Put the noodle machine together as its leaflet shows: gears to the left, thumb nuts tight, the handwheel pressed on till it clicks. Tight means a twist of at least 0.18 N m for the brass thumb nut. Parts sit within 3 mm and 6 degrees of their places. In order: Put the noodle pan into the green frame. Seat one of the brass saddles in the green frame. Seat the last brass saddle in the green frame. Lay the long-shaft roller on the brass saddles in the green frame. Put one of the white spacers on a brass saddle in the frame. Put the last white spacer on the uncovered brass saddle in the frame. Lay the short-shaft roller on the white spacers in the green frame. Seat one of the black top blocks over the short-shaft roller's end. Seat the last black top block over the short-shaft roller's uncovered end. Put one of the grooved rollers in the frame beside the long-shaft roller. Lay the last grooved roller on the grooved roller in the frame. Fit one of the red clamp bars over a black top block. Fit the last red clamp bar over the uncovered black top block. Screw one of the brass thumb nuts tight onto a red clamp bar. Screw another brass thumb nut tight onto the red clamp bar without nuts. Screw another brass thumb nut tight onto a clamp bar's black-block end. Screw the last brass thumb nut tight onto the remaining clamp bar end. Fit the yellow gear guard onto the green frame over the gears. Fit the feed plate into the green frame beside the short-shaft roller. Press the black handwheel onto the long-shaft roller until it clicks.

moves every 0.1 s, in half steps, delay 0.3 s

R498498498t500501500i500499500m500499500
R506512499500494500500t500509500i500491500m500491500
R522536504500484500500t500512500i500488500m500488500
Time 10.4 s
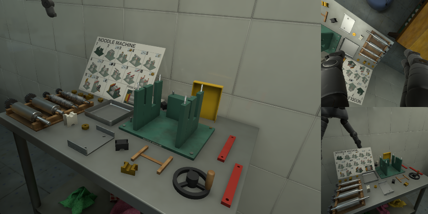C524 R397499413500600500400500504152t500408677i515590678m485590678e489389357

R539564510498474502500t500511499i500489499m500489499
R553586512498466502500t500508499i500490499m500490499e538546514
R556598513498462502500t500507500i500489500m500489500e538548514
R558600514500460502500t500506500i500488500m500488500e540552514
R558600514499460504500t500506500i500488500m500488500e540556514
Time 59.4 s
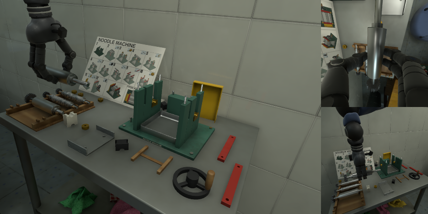C524 R421547416509598515449517416035t500473676i515530678m485530678e510424376

R616464501e587478423
R614460500e578472424
R612462500500500498500e572480425
R614462502e567482421
R614464500e563490421
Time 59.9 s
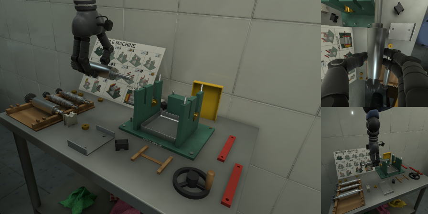C524 R454539417509598516449519416035t500473676i515530678m485530678e535417357

R614462500502500498500e559490418
R616462501e552492423
R614464500e545494427
R608470501502502498500e538492434
R596504501503502496500e529506447
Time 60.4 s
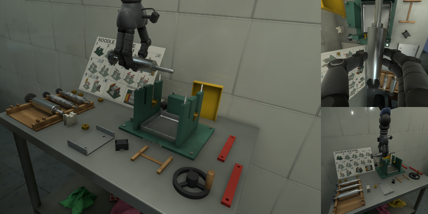C524 R487531418510598517449520416035t500473676i515530678m485530678e554412335

R573544500e516524469
R541580498e505532495
R511602498e493542513
R494606499e490544520
R493596496e487540522
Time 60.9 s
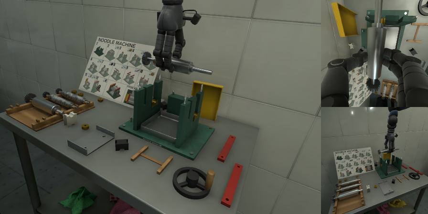C524 R514533419511598518449521416035t500473676i515530678m485530678e563413319

R495570495
R493548495
R495518497
Rt500529488m500475491
R496490497
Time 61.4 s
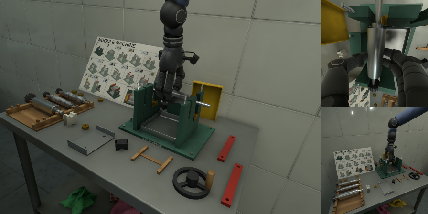C524 R517560419511598517449521416035t500473676i515530678m485530678e560423324

hold
hold
hold
R497492495
R497496493
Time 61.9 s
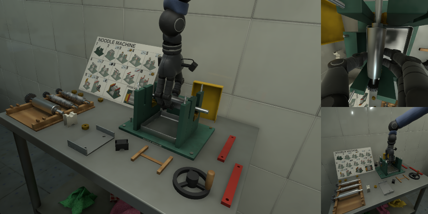C524 R516564419511598518449521417035t500473676i515530678m485530678e559425325

R495498493
R497500495
R497500495
R497502495
R496500497
R498500498
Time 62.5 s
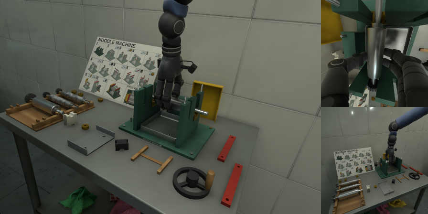C524 R516565418511598518449521417035t500473676i515530678m485530678e559426325

R498500498
R498500498
R496498499
R496496497
hold
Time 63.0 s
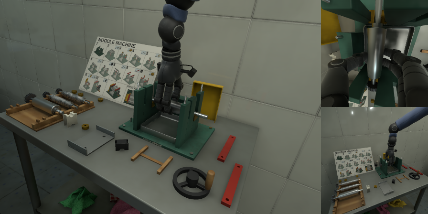C524 R516569418511598518449521417035t500473676i515530678m485530678e559427325

R498490498
hold
hold
hold
hold
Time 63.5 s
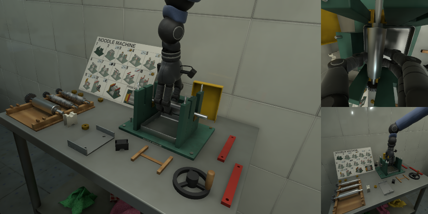C524 R516569418511598518449521417035t500473676i515530678m485530678e559428326

hold
R496498499t500515495i500486496m500487496
Rt500501500i500499500m500499500
R496496497t500498500i500501500m500501500
Rt500498500i500503500m500503500
Rt500497500i500504500m500503500
Rt500494500i500505500m500505500
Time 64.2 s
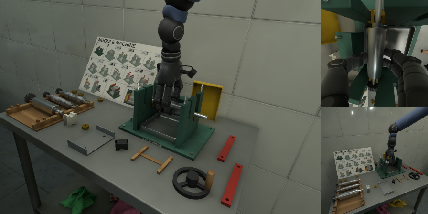C524 R516569418512598518449521417037t500471676i515531678m485531678e559428326

Rt500493500i500503500m500503500
Rt500496500
hold
hold
hold
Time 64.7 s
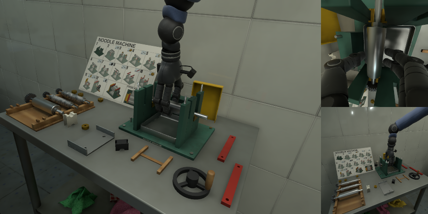C524 R516569418511598518449521417050t500464676i515536678m485536678e559428326

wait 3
R495468493
R494438491
R496410491
R493394495e517460477
R489382496500498500500e509452484
R478386496496492497500e507458495
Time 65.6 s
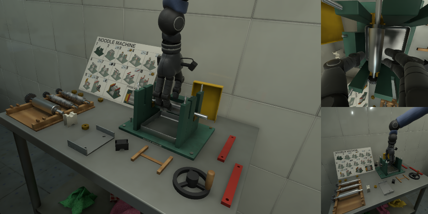C524 R516561417511598518449522417050t500463676i515536678m485536678e560425323

R446412495493478496500e490470520
R409446496489466496500e474482548
R388484498489458496500e462492568
R380514497486454497500e454500577
R381526493488452498500e449508580
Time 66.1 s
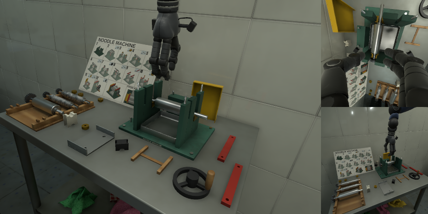C524 R507534416510598518459520411050t500463676i515536678m485536678e562414320

R379526492488452498500e445514581
R382526491490452500500e444512577
R379526492490452500500
R381526493491452502500
R381526495491452502500
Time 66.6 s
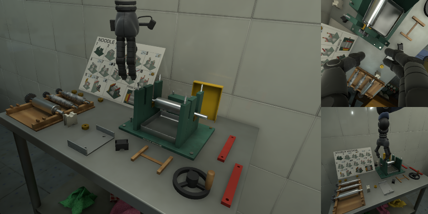C524 R479538415508599511497511401050t500463676i515536678m485536678e549414341

R383526493491452502500e427514569
R381528495491452502500
R389540494493456503500
R402554493495462505500
R438572496497476504500
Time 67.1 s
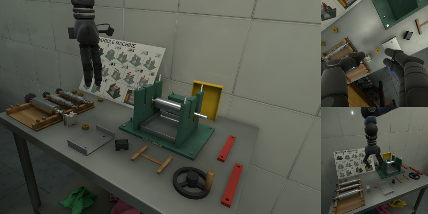C524 R443547413503600504546502411050t500463676i515536678m485536678e530418362

R474586497500488502500e471554515
R495576497e487544504
R498554498
R498526498
hold
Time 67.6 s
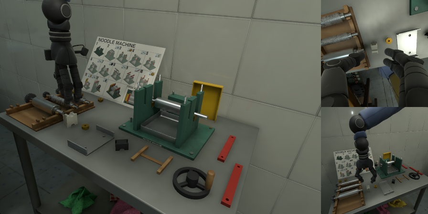C524 R425564412501600500567499426050t500463676i515536678m485536678e512429374

hold
hold
R500522500500496500500t500504500i500495500m500496500
R500548500500494502500m500495500
R500552498500496502500t500504500i500494500m500495500
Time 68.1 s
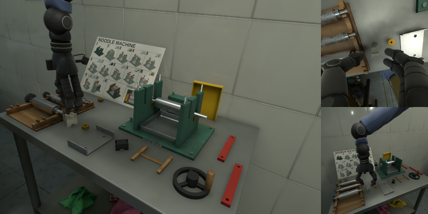C524 R425572412500600501567500426050t500463676i515536678m485536678e511433374

R500540498500498500500t500504500i500495500m500495500
R498522498t500501500i500499500m500499500
Rt500507498i500494498m500494498
Rt500502500i500498500m500498500
Rt500508498i500493498m500494499
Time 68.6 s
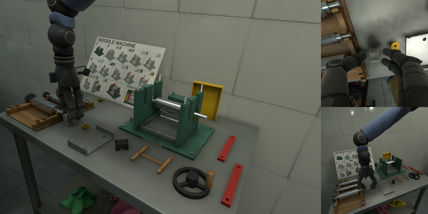C524 R426583412500600500569500428038t500469676i515529678m485530678e510439374

Rt500500501i500499501m500499501
Rt500502501i500496501m500497501
Rt500502502m500497501
Ri500495500m500496500
Rt500505500i500494500m500495500
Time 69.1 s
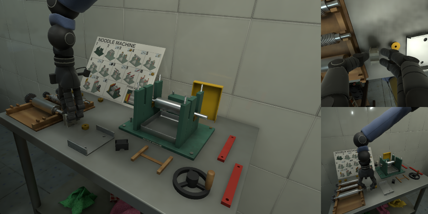C524 R426583413500600500569500428028t500474676i515524678m485525678e509440374

Rt500506500i500494500m500495500
Rt500501500i500495500m500500499
Rt500507497i500495498m500495498
Rt500513494i500491496m500490496
Rt500519492i500487494m500486495
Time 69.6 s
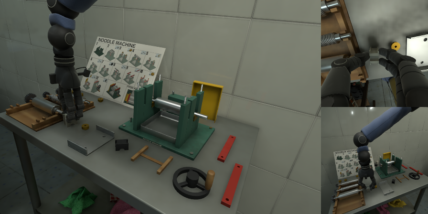C524 R426583413500600500569500428021t500477678i515519679m485522679e509440374

Rm500486495
hold
Ri500486495
hold
hold
R498470498
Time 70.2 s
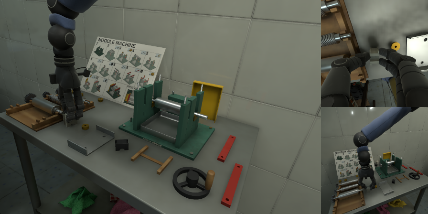C524 R426583413500600500569500428019t500479676i515518678m485521678e509440374

R498438498
R498410500e516444499
R498394498
R498380498
R503378496
R523384496498498500500
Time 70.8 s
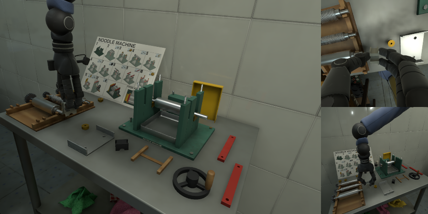C524 R426569413500600501569501428019t500479676i515518678m485521678e512433374

R546392495
R575416492498496498500e562444453
R595440492498494498500e566456444
R610464491498494500500e572474433
R616482490498494500500e576490425
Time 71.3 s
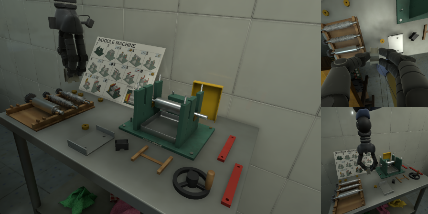C524 R433539412499600501570501429019t500479676i515518678m485521678e522415368

R618488491500494500500e572494425
R616488490500494498500
R616488490500494498500
R616492490500492498500
R616488492500492498500
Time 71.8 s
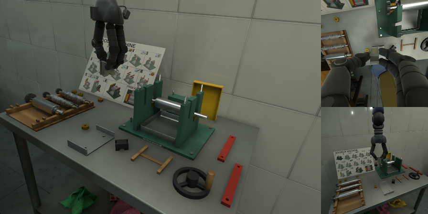C524 R465532410499600501574501433019t500479676i515518678m485521678e542408349

R618490491500494498500e545496429
R616490490500494500500e540494431
R616488490500494500500
R618488491500494498500
R614490492500494498500
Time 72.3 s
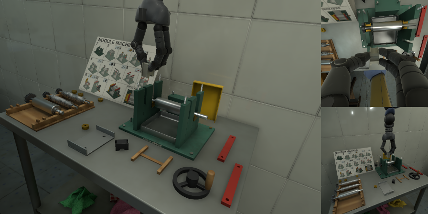C524 R498530408500600501579501438019t500479676i515518678m485521678e557407329

R604490492500494498500
R591496492e515502464
R560520494500498498500e507506483
R533544496500498498500e500514502
R513554498
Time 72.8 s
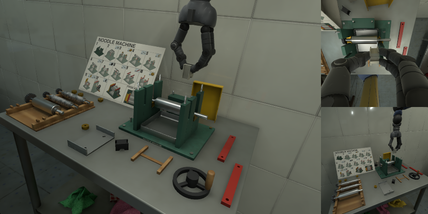C524 R529528406499600501582501443019t500479676i515518678m485521678e566408311

R500544498
R496524497
hold
hold
hold
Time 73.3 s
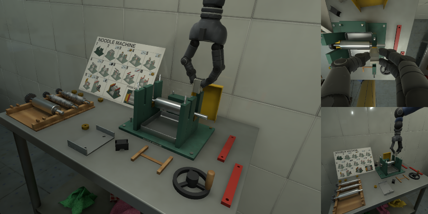C524 R536540406500600500583500444019t500479676i515518678m485521678e567411310

hold
hold
R496498499
hold
R496496499
hold
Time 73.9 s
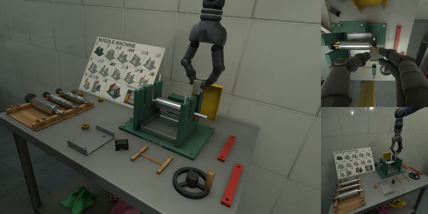C524 R536540406500600501583500444019t500479676i515518678m485521678e567411310

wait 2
R498498500
R500502500498504498500t500516494i500485494
R502506502497506495500
R500508502
R498506500
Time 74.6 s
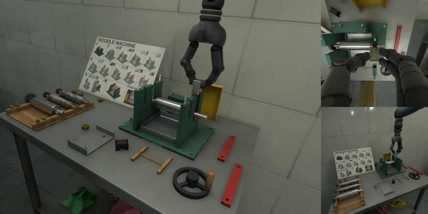C524 R536540406500600501582500443019t500479676i515518678m485521678e567411311

R499506496
R499506496
R498506498
hold
hold
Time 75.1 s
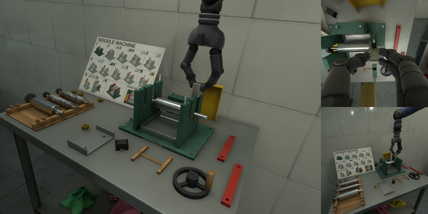C524 R536543407502600499581498441019t500479676i515518678m485521677e565412313

hold
R496516497
R496538497
R498550498
R498548500
R498542498
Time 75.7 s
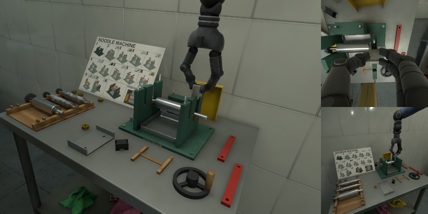C524 R536546407502600499581498441019t500479676i515518678m485521677e565413314

R498534498502500498500e494514511
R498518498e496508511
Re497502505
R498496498
hold
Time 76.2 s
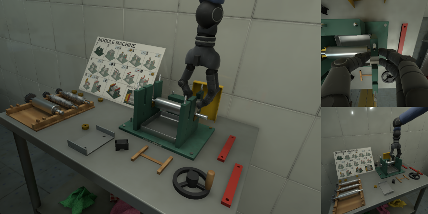C524 R536559407503600499581497442019t500479676i515518678m485521677e563418318

R498498498
hold
Rt500508497i500492497m500493498
Rt500501500i500499500m500499500
Rt500499500i500501500m500501500
Rt500498500i500503500m500503500
Rt500496500i500504500m500504500
Rt500496500i500504500m500504500
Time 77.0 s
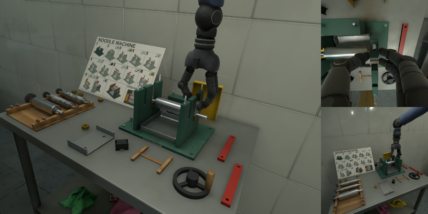C524 R536559407503600500581498442021t500477677i515520678m485522678e563417318

Ri500505500m500502500
hold
hold
hold
hold
hold
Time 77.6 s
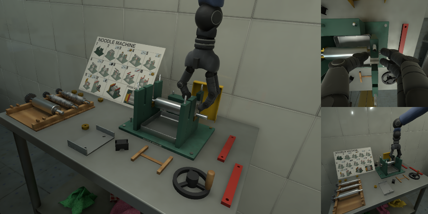C524 R536560407503600500581498442030t500473677i515525678m485526678e563417318

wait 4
R499494496
hold
R498496498
Rt500499500
hold
R498492498t500496500i500504500m500504500
R496470497t500491500i500509500m500510500
R496444497m500509500
R496430497i500506500
